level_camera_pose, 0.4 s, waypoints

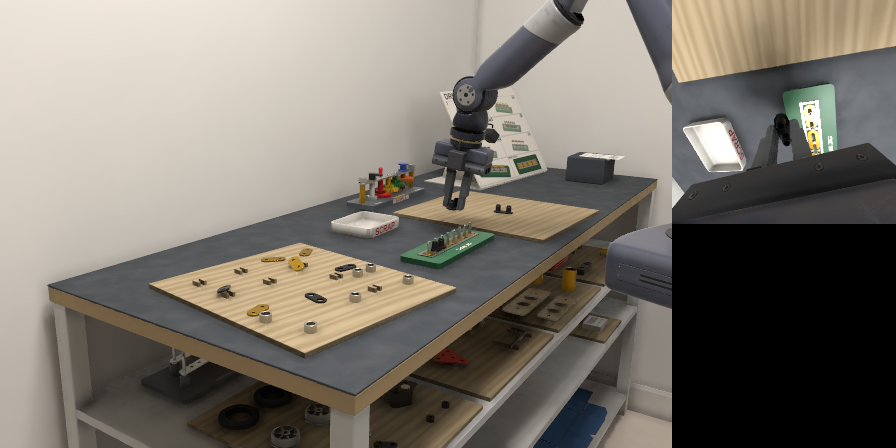R 245 304 1355, -12 99 8, 85 15 -50, 19. Base. Camera 381, 0 25 97, 100 -1 0
R561576589488599508585515450019 B500500500

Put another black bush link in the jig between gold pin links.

R557578568486598511580518443000
